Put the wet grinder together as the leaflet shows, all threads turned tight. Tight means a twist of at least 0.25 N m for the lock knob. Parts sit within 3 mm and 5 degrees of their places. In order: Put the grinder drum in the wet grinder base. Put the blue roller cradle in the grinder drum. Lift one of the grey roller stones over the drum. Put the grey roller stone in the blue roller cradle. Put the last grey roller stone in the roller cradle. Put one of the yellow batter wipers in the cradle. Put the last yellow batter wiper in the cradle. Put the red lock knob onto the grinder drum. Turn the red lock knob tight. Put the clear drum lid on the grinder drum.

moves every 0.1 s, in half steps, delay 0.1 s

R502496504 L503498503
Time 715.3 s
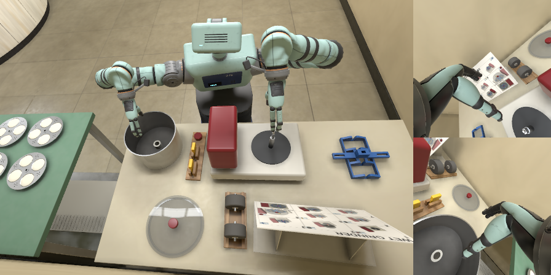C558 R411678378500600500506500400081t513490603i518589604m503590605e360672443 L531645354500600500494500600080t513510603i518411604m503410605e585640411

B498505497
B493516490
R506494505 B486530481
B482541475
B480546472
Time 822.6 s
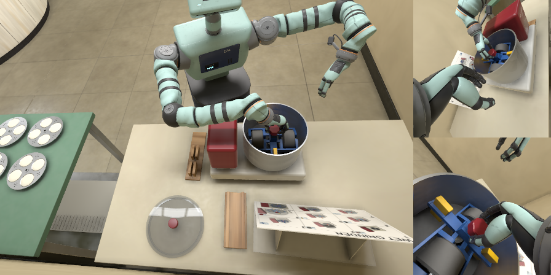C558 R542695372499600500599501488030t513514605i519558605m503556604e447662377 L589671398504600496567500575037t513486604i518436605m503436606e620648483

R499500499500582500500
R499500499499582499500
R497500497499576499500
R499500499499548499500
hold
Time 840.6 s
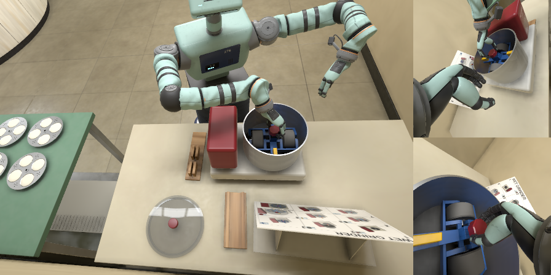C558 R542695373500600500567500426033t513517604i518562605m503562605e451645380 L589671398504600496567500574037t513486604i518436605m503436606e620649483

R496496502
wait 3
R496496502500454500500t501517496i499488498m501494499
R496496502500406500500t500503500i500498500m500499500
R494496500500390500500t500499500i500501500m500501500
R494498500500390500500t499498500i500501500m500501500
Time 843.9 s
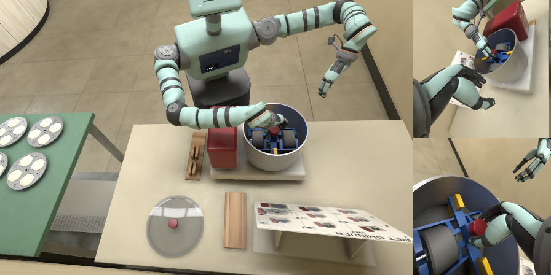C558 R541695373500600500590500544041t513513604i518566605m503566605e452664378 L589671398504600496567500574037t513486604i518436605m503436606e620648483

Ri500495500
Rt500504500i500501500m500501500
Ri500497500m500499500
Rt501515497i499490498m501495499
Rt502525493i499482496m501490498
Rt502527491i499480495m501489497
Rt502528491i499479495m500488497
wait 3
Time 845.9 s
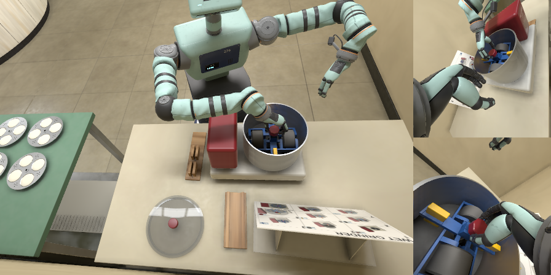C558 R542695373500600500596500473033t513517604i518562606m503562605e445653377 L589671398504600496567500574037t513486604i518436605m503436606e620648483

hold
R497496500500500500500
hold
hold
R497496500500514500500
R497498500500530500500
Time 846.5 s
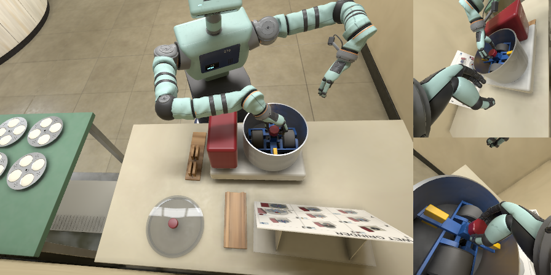C558 R542695373500600500595500468033t513517604i518562606m503563605e445652378 L589671398504600496567500574037t513486604i518436605m503436606e620648483

R497496500500536500500
R497496500500534500500
R497496500499520499500
R497496500
R497496500500502500500
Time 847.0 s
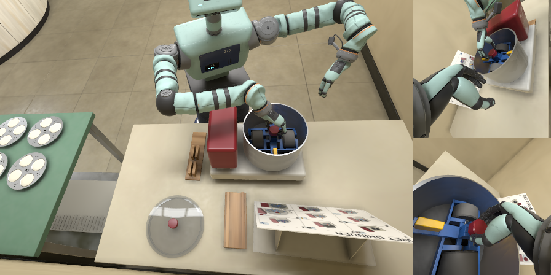C558 R542695373500600500585500447033t513517604i518562606m503562605e447648378 L589671398504600496567500574037t513486604i518436605m503436606e620648483

hold
hold
R497498500500514500500
R497498500500530500500
R497496500500536500500
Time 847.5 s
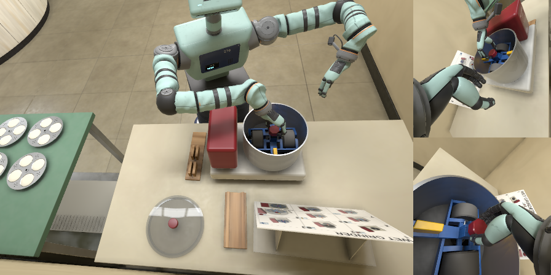C558 R542695373500600500578500437033t513517604i518562606m503562605e449646379 L589671398504600496567500574037t513486604i518436605m503436606e620648483

R497496500500534500500
R497496500500520500500
hold
hold
hold
hold
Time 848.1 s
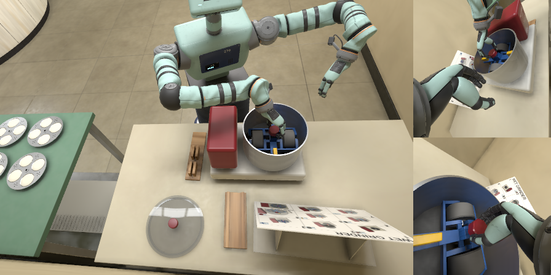C558 R542695373500600500567500426033t513517605i518562606m503562605e452643380 L589671398504600496567500574037t513486604i518436605m503436606e620648483

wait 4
R496498502500454500500t500518495i500488497m501494498
R496498502500406500500t500503500i500498500m500499500
R494498500500392500500t500499500i500501500m500501500
R494498500500390500500t500498500i500501500m500501500
R494498500500390500500t499498500i500501500m500502500
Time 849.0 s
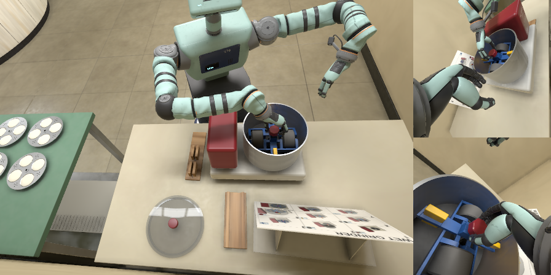C558 R541695373498600500600502492037t514515605i518565606m503564605e446656377 L589671398504600496567500574037t513486604i518436605m503436606e620648483

R501498501500396497500t499497500i500501500m500502500
R529496494501432496500t500493500i500505500m500507500
R551496497501472499500t500491500i500507500m501508500
R522498533500492500500t499496500m501505500
R480496565t499503500
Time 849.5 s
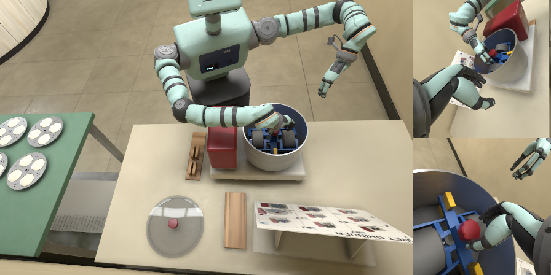C558 R547695374500600500590500544061t508498604i518572606m503572605e458662380 L589671398504600496567500574037t513486604i518436605m503436606e620648483

R443496551t505509501
R426496514t507512501i500500499
R443496462t502506500
R476498428t501502500
R523500426
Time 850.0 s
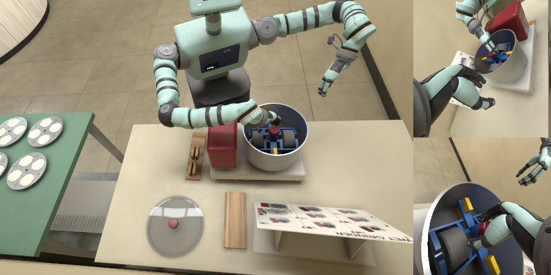C558 R536695372501600501589499546062t513507604i521580604m506585605e446664377 L589671399504600496567500575037t513486604i518436605m503436606e620648484

R550500440t499499500m496486499
R531500493i496489501m498488499
R500498548m500497500
R488494546i499498500m500501500
R494492522
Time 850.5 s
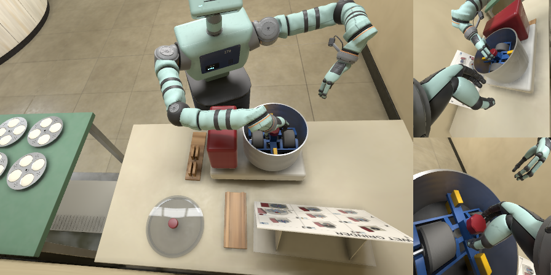C558 R541695372500600500590500544052t512507604i518571605m503571605e452663378 L589671398504600496567500574037t513486604i518436605m503436606e620648483

R499496507i500501500
hold
Rt500503500i500496500m500497500
Rt500505500i500494500m500495500
hold
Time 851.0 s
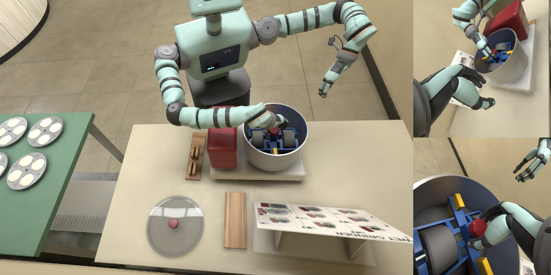C558 R541695373500600500590500544048t512509604i517568605m503570605e452663378 L589671398504600496567500574037t513486604i518436605m503436606e620648483

Rt500505500i500495500m500495500
Rt500504500i500495500m500495500
Rt500504500i501500500
Rt500504500i500501500m500495500
Rt500504500m500501500
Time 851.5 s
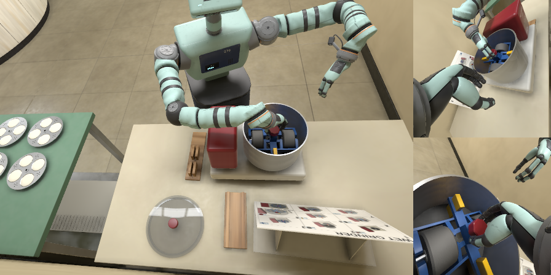C558 R541695373500600500590500544038t513515605i518566605m503564605e452663378 L589671398504600496567500574037t513486604i518436605m503436606e620648484

Rt500501500i500499500m501500500
Rt501511498i500492499m500496499
Rt502521495i500485498m500491498
Rm500491498
Rt502520495i499486497m500490498
R497496500
hold
Rt502523493i499485496m501490497
Rt502526492i499483496m501489497
R497496500500502500500t503529490i499481495
R497496500500514500500m500488496e493490499
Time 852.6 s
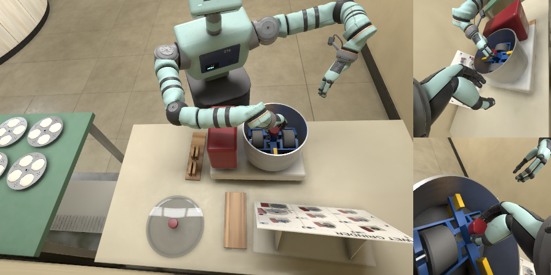C558 R541695373500600500590500544033t513517604i518563605m503563605e452663378 L589671398504600496567500574037t513486604i518436605m503436606e620648483

R497496500500526500500
R499496501500532500500
R497496500500536500500
R497496500500546500500
R499496499499558499500
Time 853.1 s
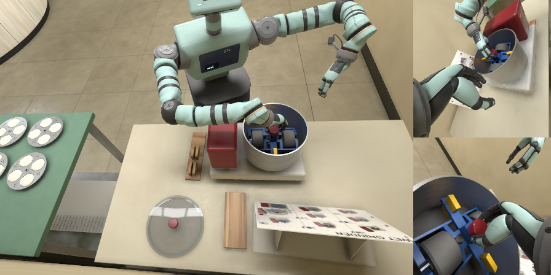C558 R541695374500600500598500518033t510517604i519562605m503563605e446659377 L589671398504600496567500574037t513486604i518436605m503436606e620648483

R499496499499564499500t508529490
R499496499501562499500
R497496497500540500500
Rt512529490i497483495
hold
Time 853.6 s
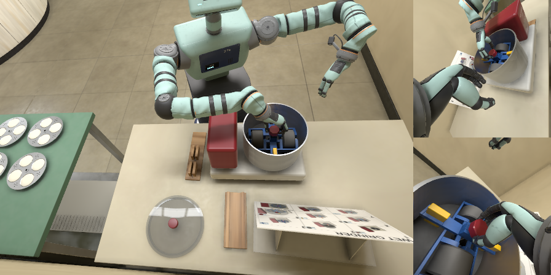C558 R542695374500600500596500473032t506517604i520561605m503563605e445651378 L589671398504600496567500574037t513486604i518436605m503436606e620648483

Rt514529490
hold
hold
R497494497500490500500t507515497i498491498m500494498
R497492497500476500500t499500500i500499500m500500501
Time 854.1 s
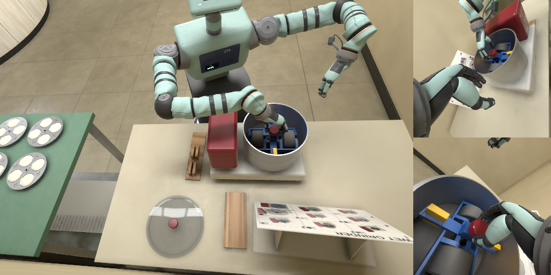C558 R542695373500600500597500478033t509517604i520562605m503563605e445652378 L589671398504600496567500574037t513486604i518436605m503436606e620648483

R497492500500472500500t498499500i500501500m500501500
R497486500500472500500t498499500i500501500m500502500
R497458500499482499500t498499500i500501500m500502500
R493430502500496500500t499498500i500502500m500503500
R475424489501510501500t502492500i499508500m500508500
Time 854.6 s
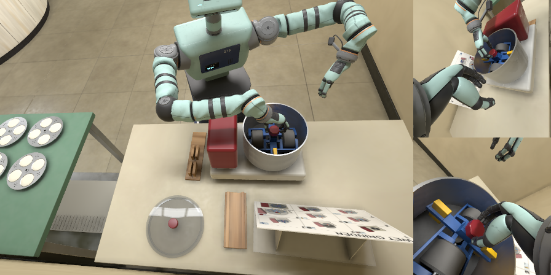C558 R541689373500600500600500496038t507514604i520564605m503565605e445651378 L589671398504600496567500574037t513486604i518436605m503436606e620648484

R453434472500520503500t504490500i499510500m501510500
R431460454499522504500t504492500i498507500m501507500
R416484441500522506500t503496500m501502500
R410494436503522505500t502499500
R409496437502522507500
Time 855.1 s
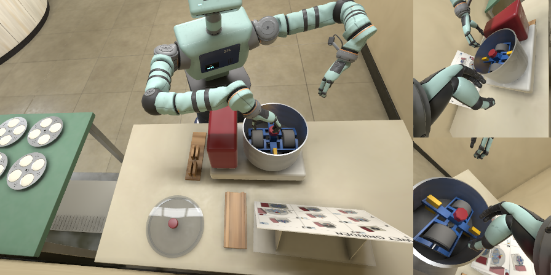C558 R525678361497600501598504478056t511505604i518573605m504574606e430645378 L589671398504600496567500574037t513486604i518436605m503436606e620648484

R412500440500522506500
R412504440502522504500e445500507
R412510440502522504500e448498510
R412516440500522503500e452510508
R412520440500522503500e455518508
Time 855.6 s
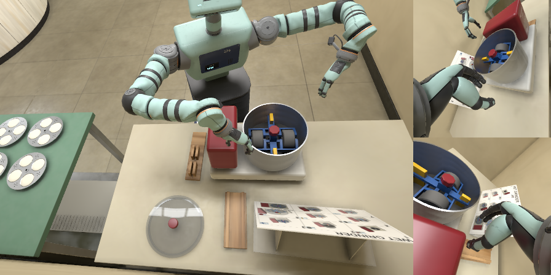C558 R498680342493600504590508456056t512505604i518573605m504574606e414645380 L589671398504600496567500574037t513486604i518436605m503436606e620648484

R413526441500522503500e459516509
R415532443499522501500
R417536442499524499500
R419542444497522497500
R419546447497522497500
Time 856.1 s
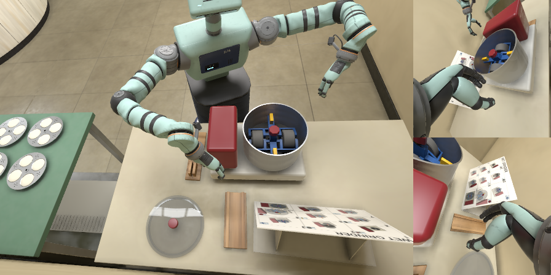C558 R477689327494600505579508439056t512505604i518573605m504574606e402651384 L589671398504600496567500574037t513486604i518436605m503436606e620648484

R421548448497522497500
R423550448497522497500
R423550448496522499500
R425550449496522499500
R425552449494522498500
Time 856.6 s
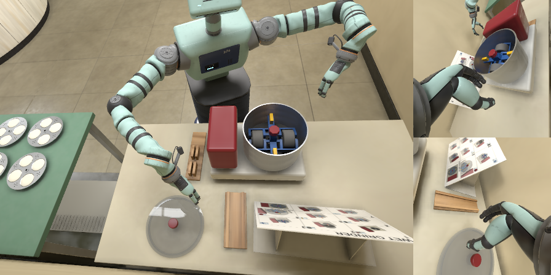C558 R455704311498600504565504424056t512505604i518573605m504574606e396658386 L589671398504600496567500574037t513486604i518436605m503436606e620648484

R423552448494522498500e504526496
R426554450496522499500
R437556457496522499500
R459554474496518499500
R482546490497512500500
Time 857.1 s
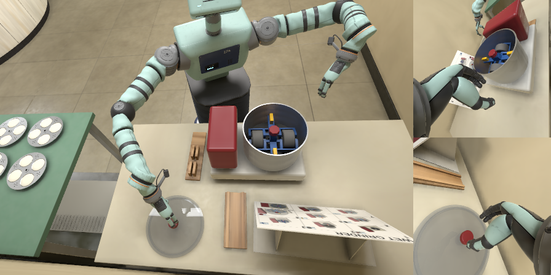C558 R435722297500600501547501412056t512505604i518573605m504574606e397667385 L589671398504600496567500574037t513486604i518436605m503436606e620648484

R494526498
hold
hold
hold
hold
R500496503500502500500
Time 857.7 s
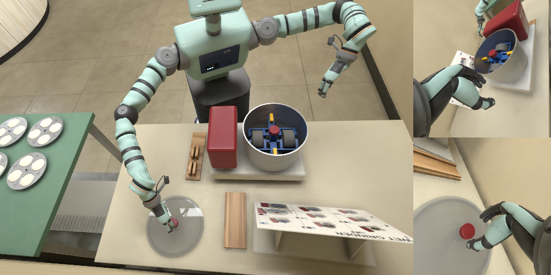C558 R435725297500600500545500411056t512505604i518573605m504574606e398668385 L589671398504600496567500574037t513486604i518436605m503436606e620648484

R500508503t501505500i500495500m500495500
R500528503
R500540503t500505500m500495500
R501542501t500505500i500495500m500495500
R500536503t500505500i500495500m500495500
